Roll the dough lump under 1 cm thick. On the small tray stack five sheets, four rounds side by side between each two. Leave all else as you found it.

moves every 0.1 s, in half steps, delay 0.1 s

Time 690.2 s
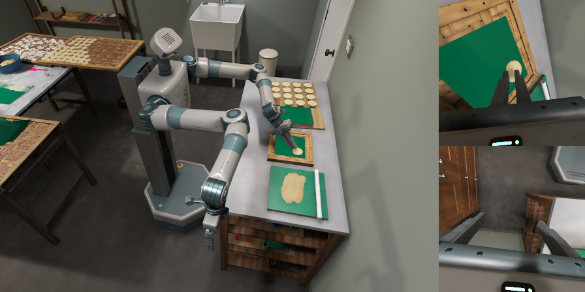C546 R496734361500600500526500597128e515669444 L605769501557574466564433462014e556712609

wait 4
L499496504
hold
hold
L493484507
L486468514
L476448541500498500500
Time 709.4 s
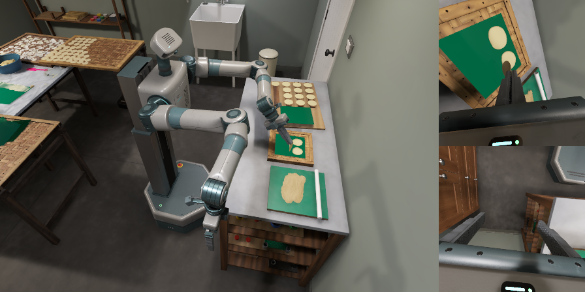C546 R496734361500600500526500597128e515669444 L595760500558574466564433462002e557708608

L445546533
L456542528
L467538522
L478526513
L489512507500500500512
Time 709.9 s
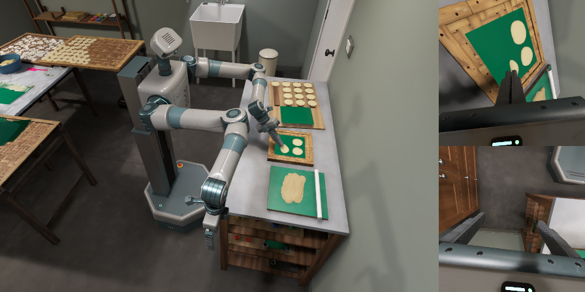C546 R496734361500600500526500597128e515669444 L587768505558574466564433462002e556713612

hold
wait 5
L497498504
L497498506
hold
hold
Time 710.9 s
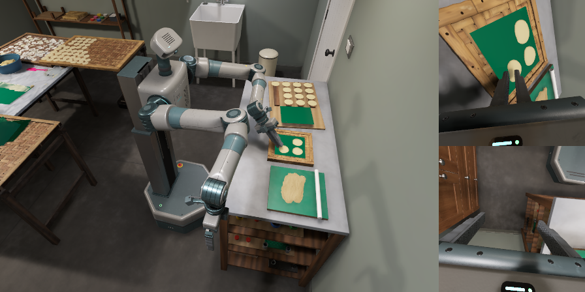C546 R496734361500600500526500597128e515669444 L586769505558574466564433462014e556715613

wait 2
L500498502
L497490504
L491476507
L484458528500498500500
L480444560500496502500
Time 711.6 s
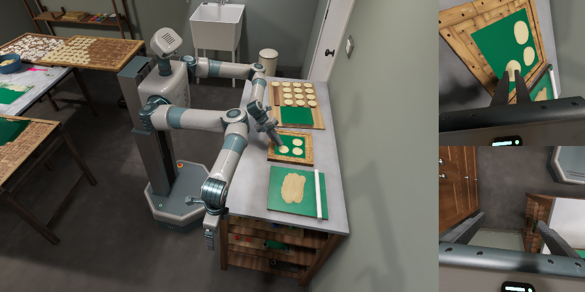C546 R496734361500600500526500597128e515669444 L586767506558574466564433462014e556714613

L484448601500494502500e488462583
L493464636502490502500e477470618
L502484658502488502500e464478638
L506496671502486502500
L508500673502486502500
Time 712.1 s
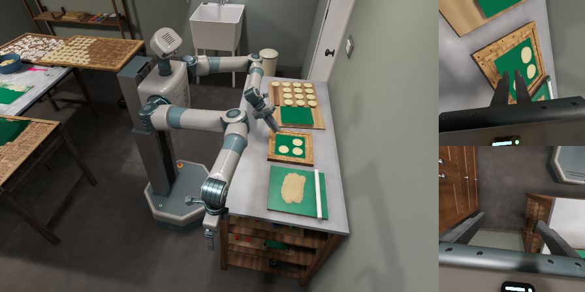C546 R496734361500600500526500597128e515669444 L584760533559575470567434466014e551707638

L508500673502486502500
L508500673501488504500
L508500673501488504500e405482644
L508500673502486502500e398480635
L508500673502486502500e392478624
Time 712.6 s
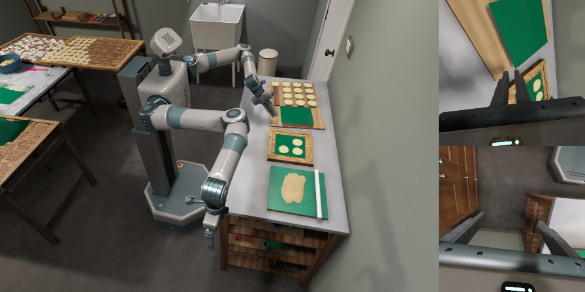C546 R496734361500600500526500597128e515669444 L587760569560577476571436472014e533704669

L508500673502486502500e387478611
L508500673502486502500
L506500671500486502500
L506500671500486502500
L506498671502486502500
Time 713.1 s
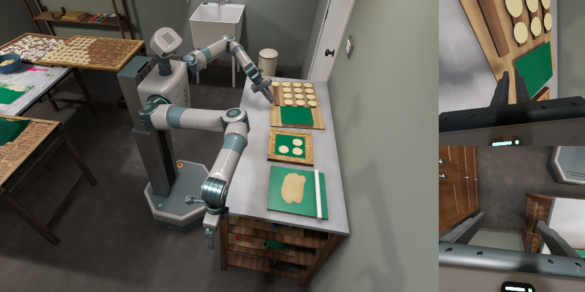C546 R496734361500600500526500597128e515669444 L589760605560578482575437479014e508700691

L508498673502486502500
L508498673502486502500
L508498673502486502500
L506498671502486502500
L506498671502486502500
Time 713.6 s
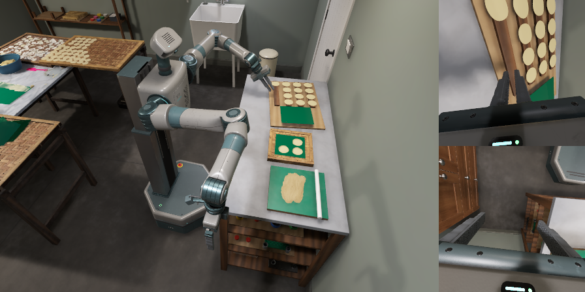C546 R496734361500600500526500597128e515669444 L591761637560579488578439486014e489697701

L507502667502486502503e437492519
L510508657502488502500e451496515
L513518627502490500500e473500508
L513528583e498502502
L511528540e508502499
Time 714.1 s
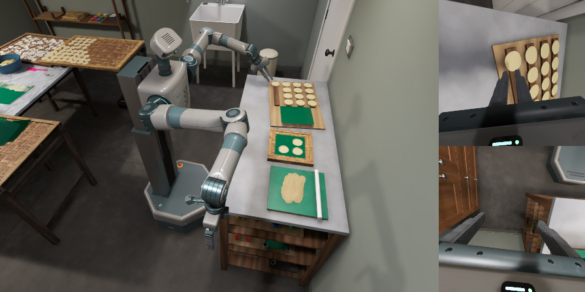C546 R496733362500600500526500597128e515670444 L594764670560580494580440492017e475695705

L506518513e512504498
Le508502497
hold
hold
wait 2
L499498496
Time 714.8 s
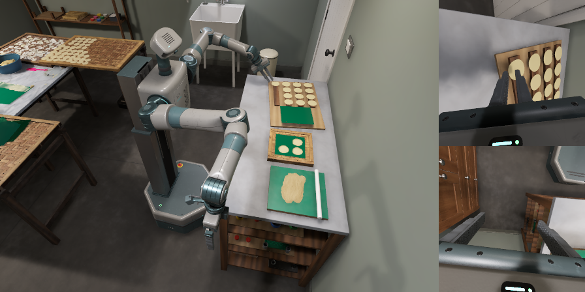C546 R496734362500600500526500597128e515670444 L595766672560580495579440492017e476695705

hold
L497496495
hold
hold
hold
L500512498
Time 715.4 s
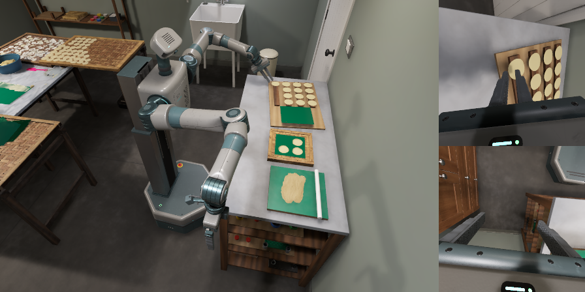C546 R496734361500600500526500597128e515670444 L595766672560580495580440492017e476695705

L502526498
L504534499
L502528498
L506516499
L508506499
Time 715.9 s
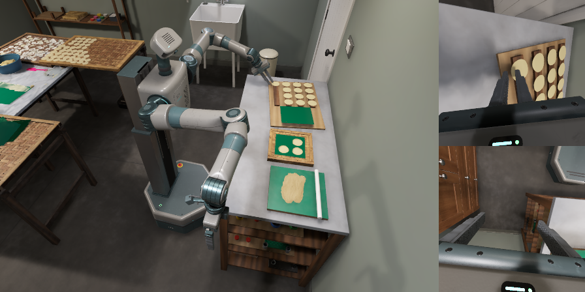C546 R496734362500600500526500597128e515670444 L596772672560580494580440492017e478696704

L514500498
L517498496500500500496
L513496496
L506494497
L500490500500498500497
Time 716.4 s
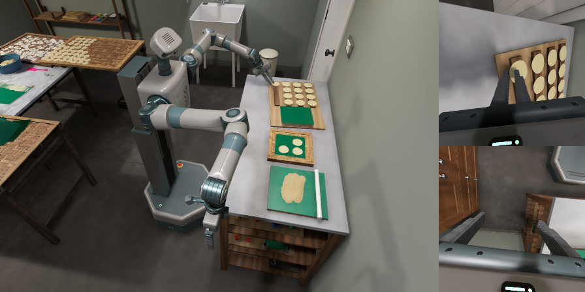C546 R496734361500600500526500597128e515670444 L599772671560580494580440492013e481696703

L498486500
L498488500500500500497
hold
L498496500500500500497
hold
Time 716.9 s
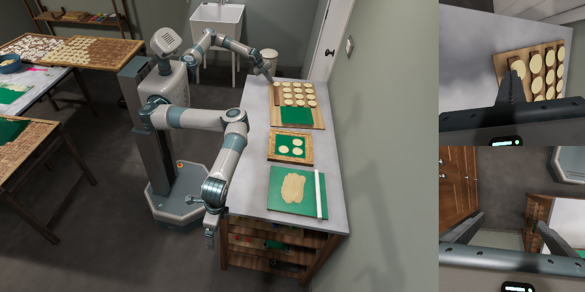C546 R496734361500600500526500597128e515670444 L599771671560580494580440492002e481696703

hold
hold
hold
L498498498500500500506
L496498499
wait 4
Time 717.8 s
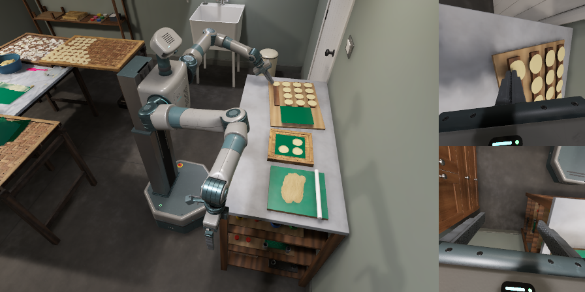C546 R496734361500600500526500597128e515670444 L599771671560580495580440493002e480696704

L498482500
L498460498
L499424492
L499398478
L500406441500504498500
L502432401500508498500
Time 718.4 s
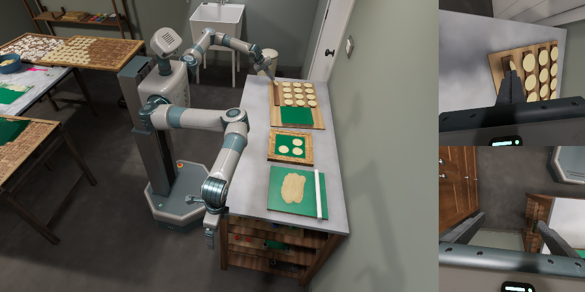C546 R496734362500600500526500597128e515670444 L599761671560580495580440493002e479695704

L502464371500512498500
L504484357498512498500
L502494353498512498500
L502498353498512498500e579510471
L502498353498514498500e584508465
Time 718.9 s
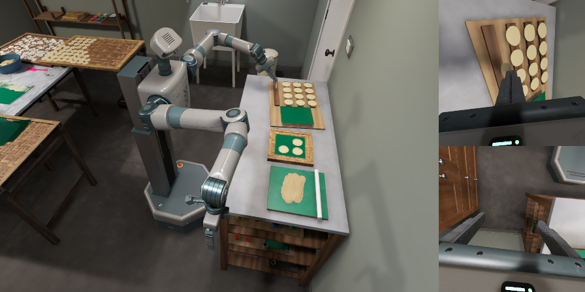C546 R497734361500600500526500597128e515669444 L600753643560579490578439487002e492697700

L502498353498514498500e589508458
L502498353498514498500e591508452
L503498351499512496500e594506447
L503498351499512496500e595508441
L501496351499512496500
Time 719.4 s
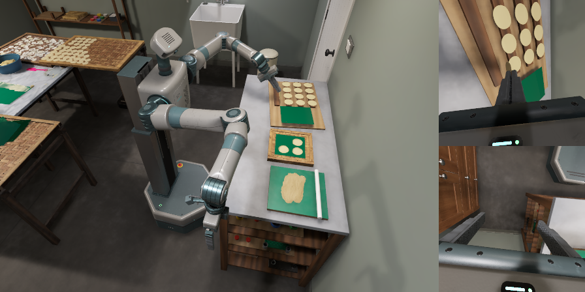C546 R496734361500600500526500597128e515669444 L601753613560578484576437480002e510698690

L500498353498512498500
L500498353498512498500
L502498353500512498500
L502498353500512498500
L502498353498512498500e589506399
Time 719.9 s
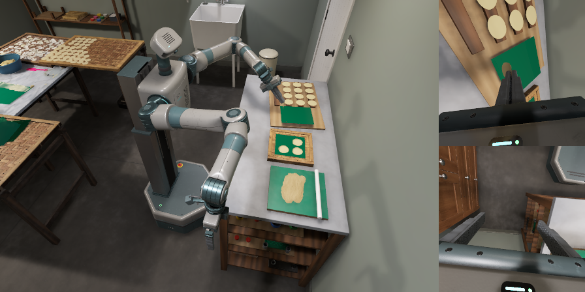C546 R496734361500600500526500597128e515669444 L601753582560577478573436474002e530701673

L502498353499512496500
L500498353499514496500
L500498353499514496500
L500498353498512498500
L502498355498512498500
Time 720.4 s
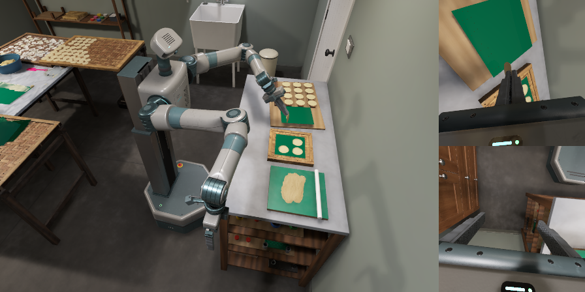C546 R496734361500600500526500597128e515669444 L602753554559576473569435469002e543702656

L502498355498512498500
L500500357499512496500e545508379
L493514374499512496500e536510390
L484530399e524518413
L467542449500506498500e510528457
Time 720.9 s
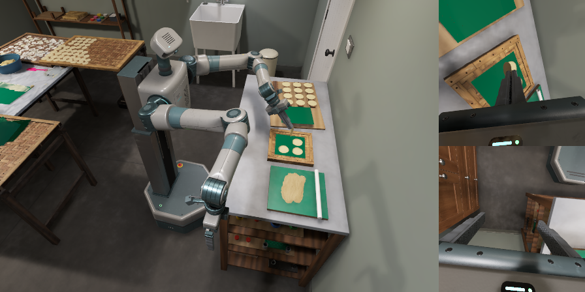C546 R496734361500600500526500597128e515669444 L602755522558575467565434463002e554705627

L450546495e497538495
L444548524e489538521
L445548533e487534533
L456544528
L465538519
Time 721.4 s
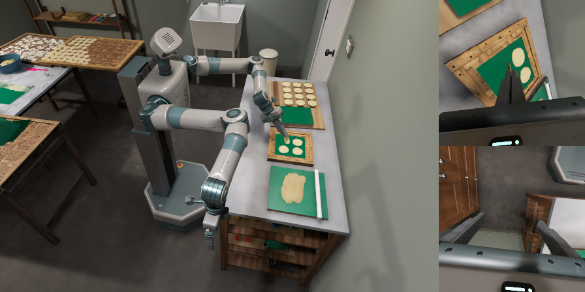C546 R496734361500600500526500597128e515669444 L594764521558574466564433462002e553710628

L478524513
L489514509500500502512
hold
hold
hold
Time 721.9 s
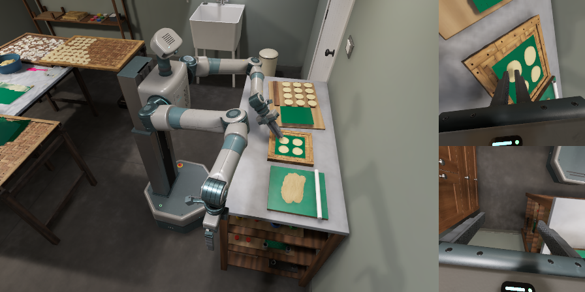C546 R496734361500600500526500597128e515669444 L590769523557575466564433462014e552714631

hold
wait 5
L493484505
L488468511500498500504
L491448523498490502500
L497442536495480507509
